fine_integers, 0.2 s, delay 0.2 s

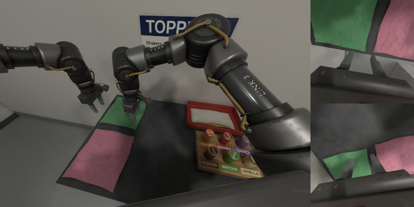R 482 38 137, 0 0 -100, -92 38 0, 50. L 566 243 137, 0 0 -100, -93 38 0, 51. Base. Head -9 46. Camera 130 -11 568, 69 -11 -72, -15 -99 0
48183,3841,13720,17423,-26140,0,4951,56619,24328,13693,17512,-26074,-61,5051,0,0,0,-1512,8002

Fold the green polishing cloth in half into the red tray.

48160,3674,13712,17428,-26154,-22,4951,56659,24018,13654,17400,-26146,-46,5051,7,0,510,-1510,8002
